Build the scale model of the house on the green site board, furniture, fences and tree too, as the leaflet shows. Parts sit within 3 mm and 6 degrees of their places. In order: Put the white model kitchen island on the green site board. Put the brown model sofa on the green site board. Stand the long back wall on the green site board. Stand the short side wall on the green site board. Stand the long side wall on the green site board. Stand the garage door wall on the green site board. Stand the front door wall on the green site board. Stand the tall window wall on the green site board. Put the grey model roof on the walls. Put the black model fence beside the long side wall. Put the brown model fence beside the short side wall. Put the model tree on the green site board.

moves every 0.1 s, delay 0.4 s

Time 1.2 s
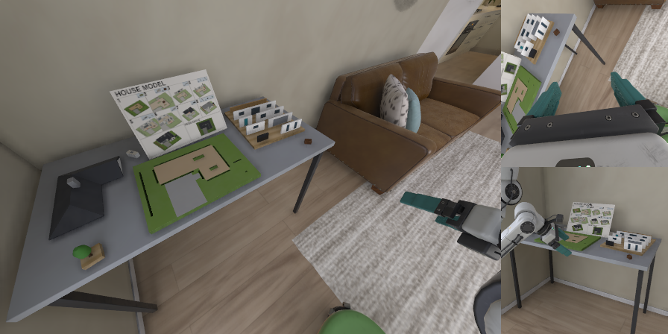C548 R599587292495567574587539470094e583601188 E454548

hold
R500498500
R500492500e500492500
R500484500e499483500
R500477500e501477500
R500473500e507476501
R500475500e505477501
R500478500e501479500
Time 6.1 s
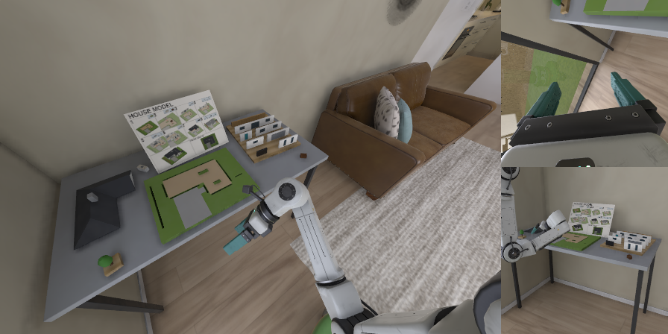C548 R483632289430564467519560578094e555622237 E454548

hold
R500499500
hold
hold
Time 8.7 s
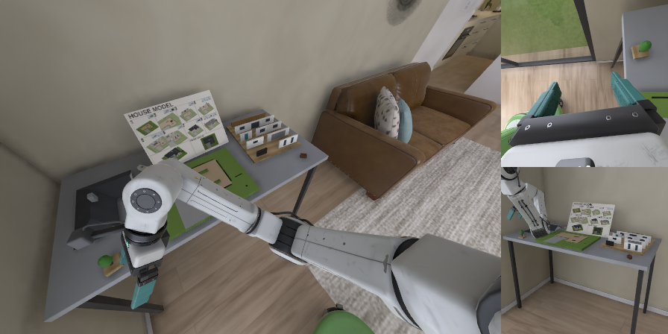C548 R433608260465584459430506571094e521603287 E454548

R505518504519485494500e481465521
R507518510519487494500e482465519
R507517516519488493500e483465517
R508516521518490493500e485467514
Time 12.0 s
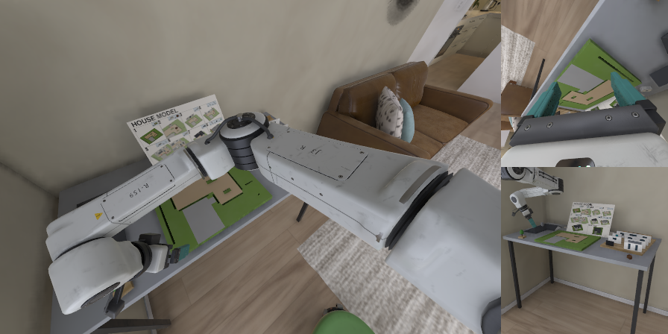C548 R441627285505590543401500512094e499553312 E454548

B538516490
B539516490
B539516489
B539516489
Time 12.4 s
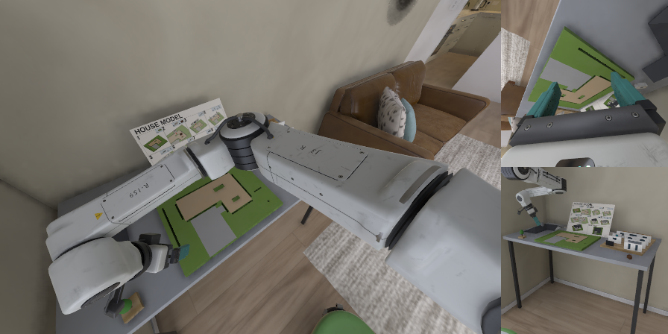C548 R441627285505590543401500512094e499553312 E454548

B539516490
B539516490
B539515489
B537515490
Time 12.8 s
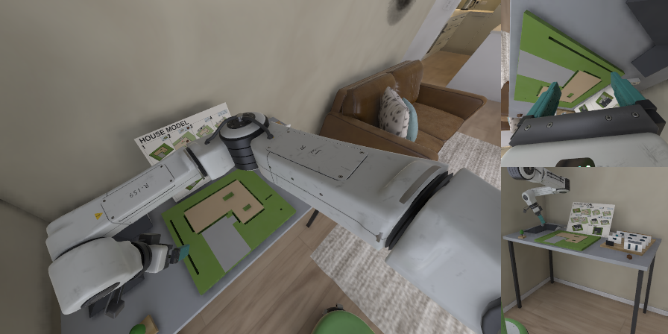C548 R441627285505590543401500512094e499553312 E454548

B536515491
B534514491
B532513491
B530512491
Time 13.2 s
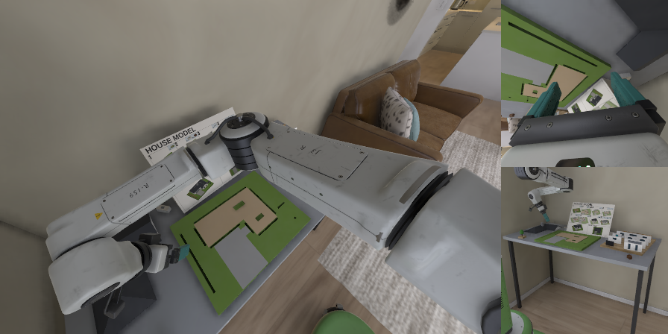C548 R441627285505590543401500512094e499553312 E454548

B528512492
B526511493
B524510494
B521508495
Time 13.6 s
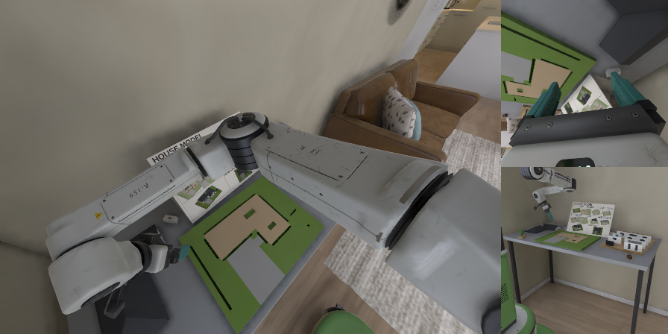C548 R441627285505590543401500512094e499553312 E454548

B517507495
B514506496
B512505497
B509504498
